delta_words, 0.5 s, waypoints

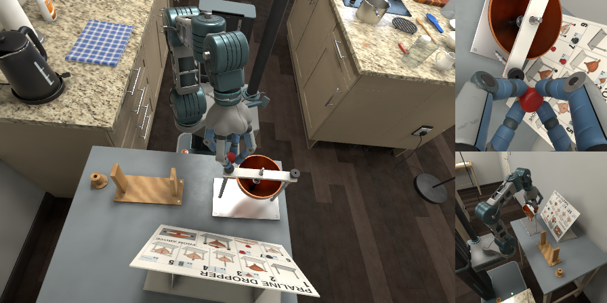R 83 535 305, 17 91 -38, -39 -29 -88, 24, tips 0 -21 156, 21 0 157, 0 22 157, -22 0 156. Base. Camera 846, 12 85 51, 99 -14 0

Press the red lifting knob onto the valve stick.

R right 98 up 1 away 2 tipaway 1 ccw 13 close 15t500512494i477500487m500478488r521500489 B500500500
